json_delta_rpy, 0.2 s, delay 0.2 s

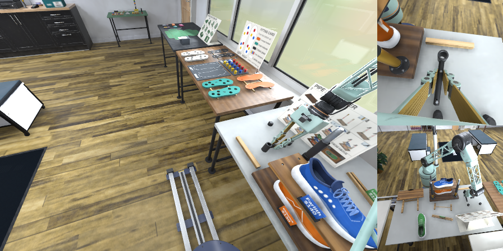R 716 133 58, -34 26 -90, 60 80 0, 18. Base. Head 37 48. Camera 43 258 731, 53 41 -74, 61 -80 0

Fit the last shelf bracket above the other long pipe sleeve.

{"arm": {"position": {"x": -8.8, "y": 7.6, "z": 35.0}, "rotation": {"roll": -0.3, "pitch": -0.7, "yaw": 11.7}, "grip": 0.00}}
